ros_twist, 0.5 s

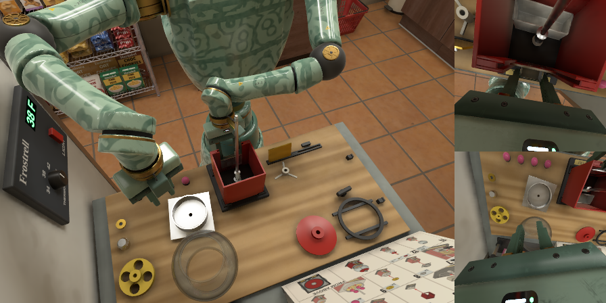R 506 -327 261, 1 1 -100, -35 94 1, 26. L 346 -127 70, 31 0 -95, 0 -100 0, 41. Base. Camera 788 -261 792, -53 15 -84, 34 94 -4

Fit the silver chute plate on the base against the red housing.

right_twist: {linear: {x: 0.000, y: 0.000, z: 0.000}, angular: {x: 0.00, y: 0.00, z: 0.00}}
right_gripper: {position: 0.026}
left_twist: {linear: {x: 0.002, y: -0.003, z: -0.015}, angular: {x: 0.00, y: -0.01, z: 0.00}}
left_gripper: {position: 0.031}
cmd_vel: {linear: {x: 0.000, y: 0.000}, angular: {z: 0.000}}
